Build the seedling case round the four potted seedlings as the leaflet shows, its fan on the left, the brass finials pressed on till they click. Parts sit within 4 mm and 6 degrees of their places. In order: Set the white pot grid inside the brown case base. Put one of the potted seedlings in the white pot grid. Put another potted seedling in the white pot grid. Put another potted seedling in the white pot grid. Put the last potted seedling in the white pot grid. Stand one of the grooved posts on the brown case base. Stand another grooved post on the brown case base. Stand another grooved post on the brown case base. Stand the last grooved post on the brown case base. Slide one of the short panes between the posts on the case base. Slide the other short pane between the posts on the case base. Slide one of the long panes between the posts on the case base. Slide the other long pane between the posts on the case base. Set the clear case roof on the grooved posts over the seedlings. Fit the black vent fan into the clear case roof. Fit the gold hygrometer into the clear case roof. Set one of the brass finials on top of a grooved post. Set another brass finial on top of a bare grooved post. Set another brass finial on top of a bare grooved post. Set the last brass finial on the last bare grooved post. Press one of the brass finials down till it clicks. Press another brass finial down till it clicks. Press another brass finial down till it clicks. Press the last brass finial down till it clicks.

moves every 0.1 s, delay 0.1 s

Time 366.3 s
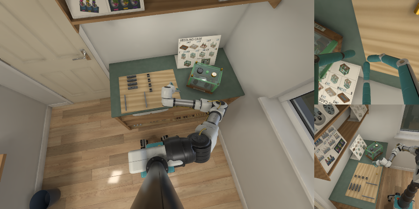C569 R532759383522579557406503533022t500465699i507504700m493504700e602701314

R463521440499479502500
R464520442499480502500
R468518449500483502500e505510487
R473514459500487502500
R479516472500491501500
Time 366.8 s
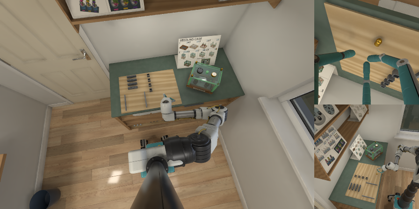C569 R519767364506580560400501509022t500465699i507504700m493504700e603706309

R484522486500494501500
R489527498500496500500
R494528509
R497522512
hold
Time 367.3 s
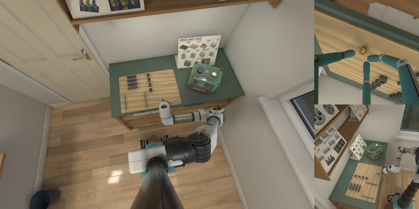C569 R514776361501580560400500502022t500465699i507504700m493504700e602710307

hold
R500501500
hold
hold
hold
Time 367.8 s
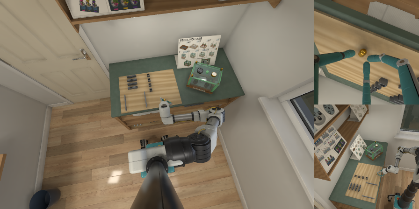C569 R514778362501580560400500501022t500465699i507504700m493504700e601710307

hold
R499499500
R498500500
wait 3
R500500500
R501507505500499500500
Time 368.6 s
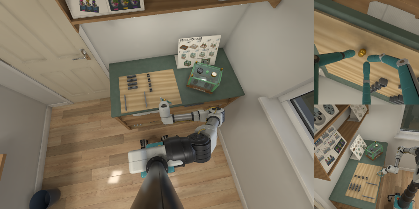C569 R513779363501580560400500501022t500465699i507504700m493504700e601710307

R501514511500498500500
R501518514
R500517513
R499512508
hold
